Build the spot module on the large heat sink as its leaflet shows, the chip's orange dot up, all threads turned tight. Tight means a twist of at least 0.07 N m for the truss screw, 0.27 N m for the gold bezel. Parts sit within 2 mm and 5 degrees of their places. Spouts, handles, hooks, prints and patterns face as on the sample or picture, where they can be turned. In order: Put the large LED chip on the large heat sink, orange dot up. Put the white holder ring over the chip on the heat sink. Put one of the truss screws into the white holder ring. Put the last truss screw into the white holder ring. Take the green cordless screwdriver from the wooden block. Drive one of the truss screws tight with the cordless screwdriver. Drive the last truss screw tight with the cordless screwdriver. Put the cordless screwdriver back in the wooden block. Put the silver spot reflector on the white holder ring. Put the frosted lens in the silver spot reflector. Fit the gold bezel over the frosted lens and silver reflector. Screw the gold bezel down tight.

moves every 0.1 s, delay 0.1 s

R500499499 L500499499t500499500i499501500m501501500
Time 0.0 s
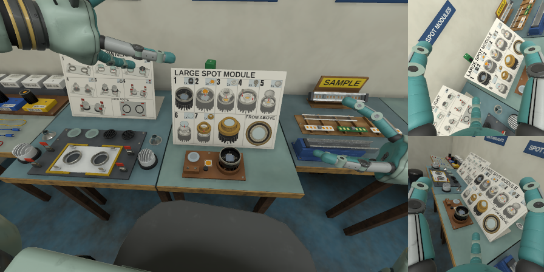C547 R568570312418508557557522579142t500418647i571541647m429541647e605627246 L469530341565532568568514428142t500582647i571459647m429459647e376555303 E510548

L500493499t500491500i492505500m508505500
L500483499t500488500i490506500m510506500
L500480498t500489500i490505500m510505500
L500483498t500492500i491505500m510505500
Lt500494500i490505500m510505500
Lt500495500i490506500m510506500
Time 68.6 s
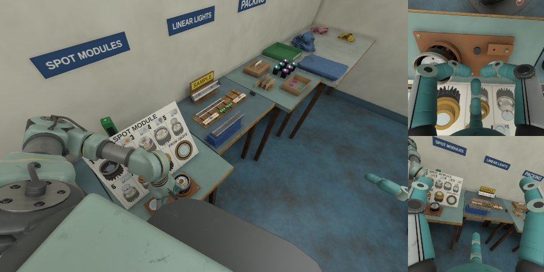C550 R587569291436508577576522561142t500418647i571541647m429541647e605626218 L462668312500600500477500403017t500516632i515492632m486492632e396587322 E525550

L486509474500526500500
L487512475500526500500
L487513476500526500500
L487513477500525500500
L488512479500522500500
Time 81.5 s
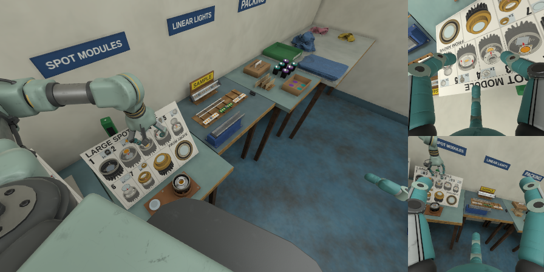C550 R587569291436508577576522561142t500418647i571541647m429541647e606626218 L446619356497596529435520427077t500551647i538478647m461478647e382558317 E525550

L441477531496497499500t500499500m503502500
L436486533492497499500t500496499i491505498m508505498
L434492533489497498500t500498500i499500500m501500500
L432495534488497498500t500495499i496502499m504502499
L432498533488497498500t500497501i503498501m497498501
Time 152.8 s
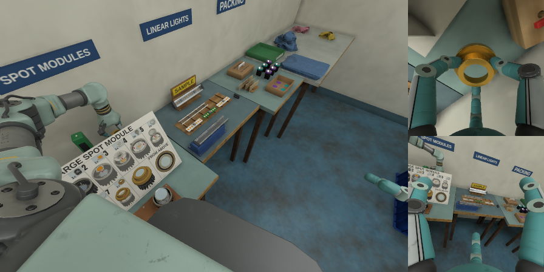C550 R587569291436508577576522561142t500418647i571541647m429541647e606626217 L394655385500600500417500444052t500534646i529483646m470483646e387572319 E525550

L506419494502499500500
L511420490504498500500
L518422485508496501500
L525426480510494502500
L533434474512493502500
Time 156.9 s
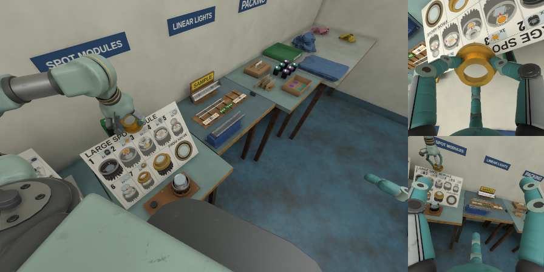C550 R587569291436508577576522561142t500418647i571541647m429541647e606626218 L433607358493593535430520432052t500534646i530483646m471483646e374554306 E525550

L527527482494493497500
L535536476492491496500
L540543471491490495500
L542546469490489495500
L543548467489488495500
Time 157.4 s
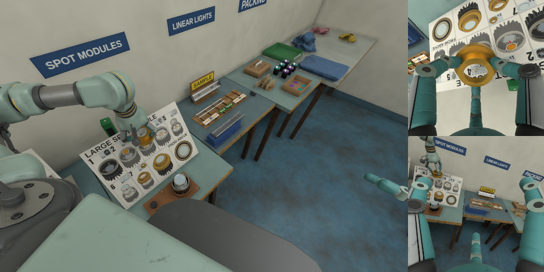C550 R587570291436508577576522561142t500418647i571541647m429541647e606626218 L443619351494596526437517424052t500534646i530483646m471483646e379559312 E525550

L544549467489488495500
L545549467489487495500
L545549467489488496500
L544548468489488496500
L543546469489488497500
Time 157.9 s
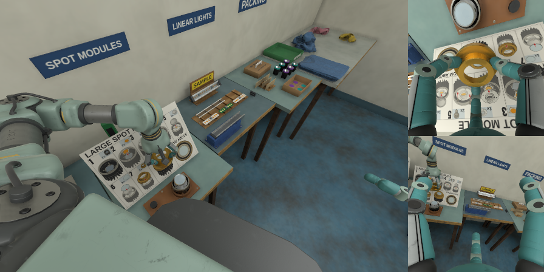C550 R587570291436508577576522561142t500418647i571541647m429541647e606626217 L460638339497599512451509413052t500534646i530483646m471483646e390572323 E525550

L538541472491489497500
L531533477492491498500
L520522484
hold
hold
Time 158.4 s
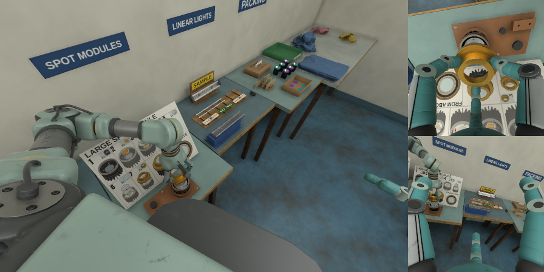C550 R587570291436508577576522561142t500418647i571541647m429541647e605626217 L472652330499600500462500407052t500534646i530483646m471483646e402585328 E525550

L501500498
L500499499500500499500
L500499499
hold
Li473519486m528517486
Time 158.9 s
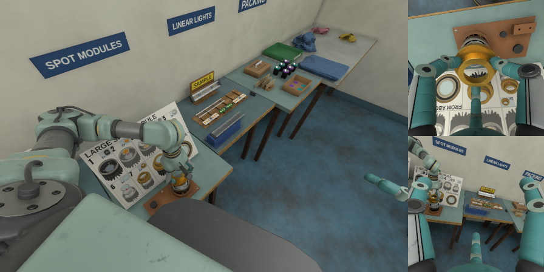C550 R587570291436508577576522561142t500418647i571541647m429541647e605626217 L473653329500600500463500407052t500534646i530483646m471483646e403586328 E525550

L500499499
L500503499
L500508500
L500515500501500501500
L500520500
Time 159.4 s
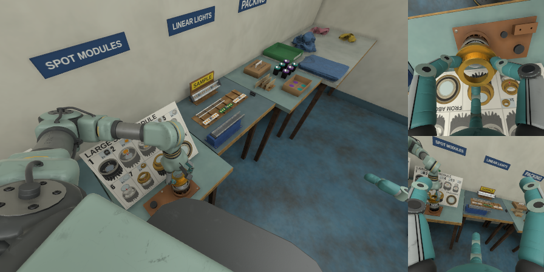C550 R587570291436508577576522561142t500418647i571541647m429541647e605626218 L473654330500600500463500407052t500534646i530484646m471483646e403586328 E525550

L500520500
L500518500501500500500
L500512500
Li472517486
hold
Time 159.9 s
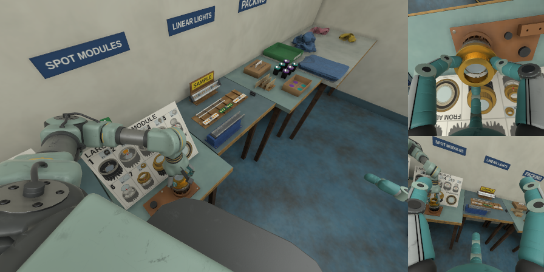C550 R587570291436508577576522561142t500418647i571541647m429541647e605626217 L473661330499600501463501407052t500534646i530484646m471483646e404590327 E525550

hold
hold
hold
hold
L499499500
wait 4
L499500499
L499502499
L499503499500499500500
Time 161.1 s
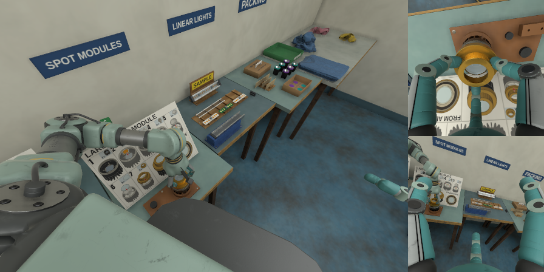C550 R587570291436508577576522561142t500418647i571541647m429541647e605626217 L473662330500600501463501407052t500534646i530483646m471483646e404591326 E525550

L500505499500498500500
L500505499500495500500
L500505499500491500500
L500504498500486500500
L500505498500481500500m527518486
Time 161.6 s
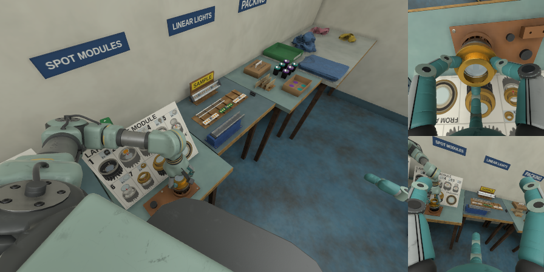C550 R587570291436508577576522561142t500418647i571541647m429541647e605626218 L473663330500600501468501405052t500534646i530483646m471483646e404592326 E525550

L500506498500479500500
L500507499500478500500
L499507499500480500500
L499507500500483501500
L498504500501488501500
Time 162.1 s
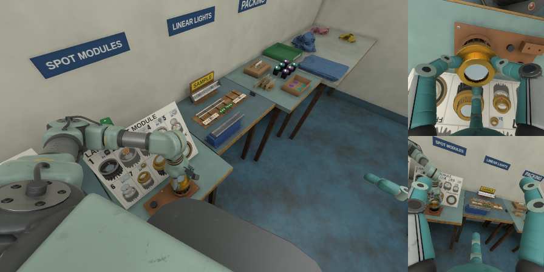C550 R587570291436508577576522561142t500418647i571541647m429541647e605626218 L473665330500600500492500400052t500534646i529484646m470484646e404592326 E525550

hold
hold
hold
L499499498500500500500
L499499499
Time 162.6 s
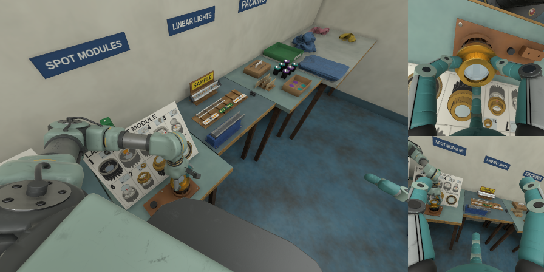C550 R587569291436508577576522561142t500418647i571541647m429541647e605626218 L473665330499600501500501400052t500534646i529484646m470484646e405593326 E525550

hold
hold
L500499499500496500500
L500499499500491500500
L500500499500485500500i474518487m528516486
L500501499500481500500
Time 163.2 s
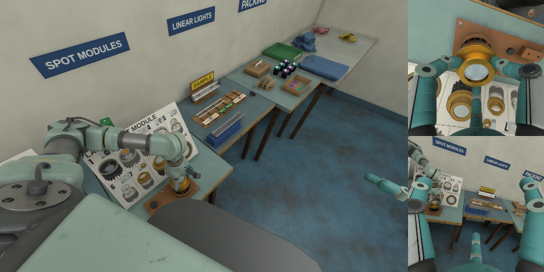C550 R587570291436508577576522561142t500418647i571541647m429541647e605626217 L473666330499600501503501400052t500534646i529484646m470484646e405593325 E525550

L500502499500478500500
L500502499500477500500
L500501499500478500500
L500501499500482500500
L499500499500488500500
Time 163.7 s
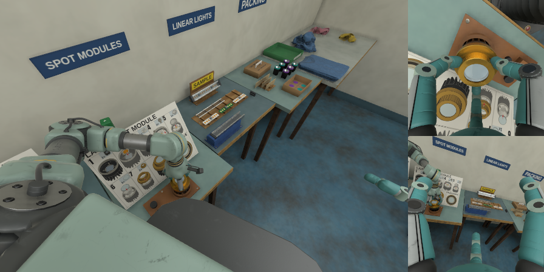C550 R587570291436508577576522561142t500418647i571541647m429541647e605626217 L473667330499600500529501404052t500535646i530484646m471484646e405594325 E525550

hold
Lt500477492i471515486m526518486
hold
Li469514486m524519487
hold
L500500500501503500500
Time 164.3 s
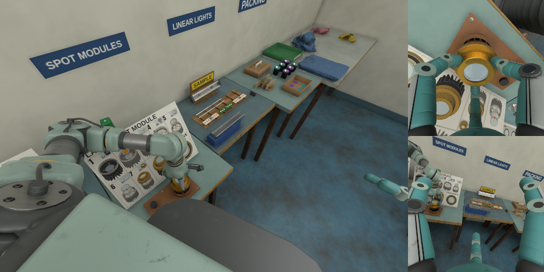C550 R587570291436508577576522561142t500418647i571541647m429541647e605626218 L473667330499600500538500408052t500535646i532486646m473482646e405594325 E525550

L500500500501522500500m524520487
L500500499500545500500
L500500499500564500500
L499500499500575500500
L498500499500580500500i473517487m528516486
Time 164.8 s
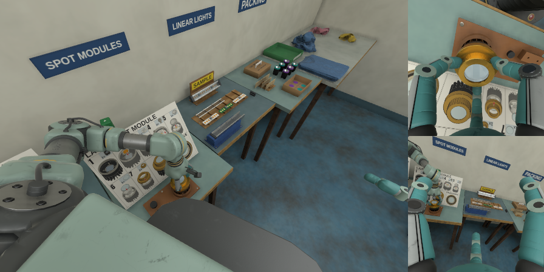C550 R587570291436508577576522561142t500418647i571541647m429541647e605626218 L473667330499600501498501400052t500535646i529483646m470485646e405594325 E525550

L498500499501582500500
L498500499501583500500
L498500500501583500500
L498500500500582500500
L498500500500582500500
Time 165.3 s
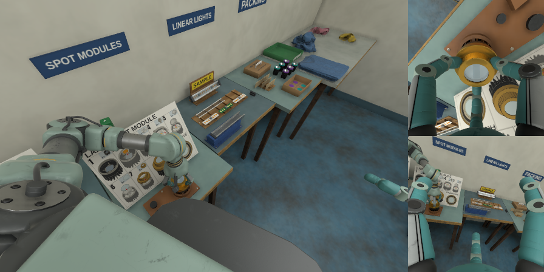C550 R587570291436508577576522561142t500418647i571541647m429541647e605626218 L473667330501600501413501451052t500534646i529483646m470485646e404592326 E525550

L498500500500582500500
L498500501501582500500i474518487
L498500501501582500500
L498500501501582500500
L499500501500582500500
